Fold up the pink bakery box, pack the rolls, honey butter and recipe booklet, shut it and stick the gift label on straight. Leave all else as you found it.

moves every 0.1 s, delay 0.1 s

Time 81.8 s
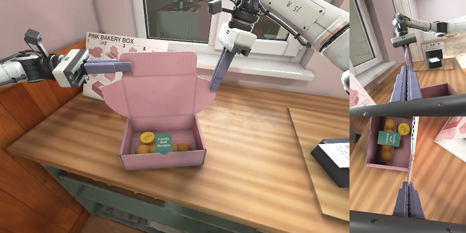C541 R531567361476597494494504600002e581527303 L470546355600500508508525403002e388534276

L504512485555500504500e487514489
L504515488555501505500e491516492
L504517491555501505500e495518494
L504519495555501505500e498519497
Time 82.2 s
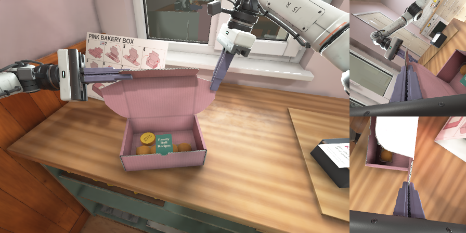C541 R531567361477597495494504600002e580527303 L470550350600500509505582444002e384538272

L504520498554501505500e501520499
L504520501554500505500e503520501
L503519503550500504500e505519503
L503513503531500503500
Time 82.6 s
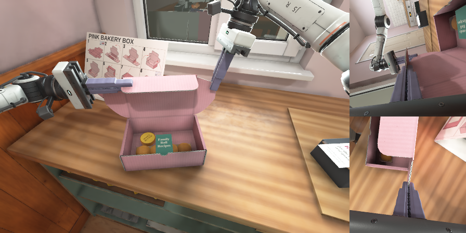C541 R531567361477597495494504600002e580528303 L470557348600500509498597523002e384546271

L504506501507500501500
L504497498479500498500
L504490497456501496500
L504486499447501496500
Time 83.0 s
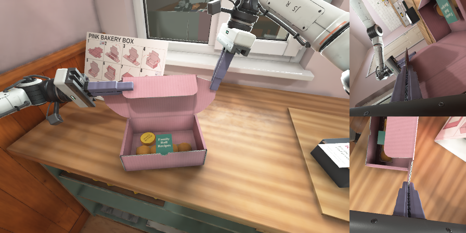C541 R531567361477597495494504600002e580527303 L470558349600500509497593536002e384548271

L504485501446500496500e500480503
L503488503452500496500e502481504
L503491504462500496518
L503496503478501498500
